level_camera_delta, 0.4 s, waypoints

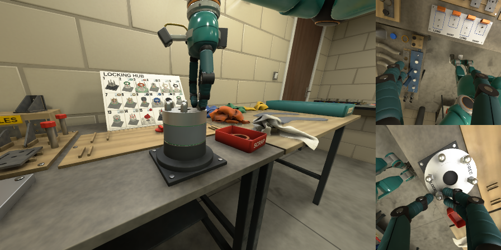R 28 19 272, 0 100 0, -10 0 99, 18, tips 0 -18 145, 12 16 147, -12 18 146. L -460 -243 -172, 0 100 0, 77 0 64, 126, tips 0 75 145, 12 -74 147, -12 -74 147. Base. Head -40 15. Camera 1020, 0 26 97, 100 0 0

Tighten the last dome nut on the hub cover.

R501500501501392500499t500500500i500501500m500499500 B500500500
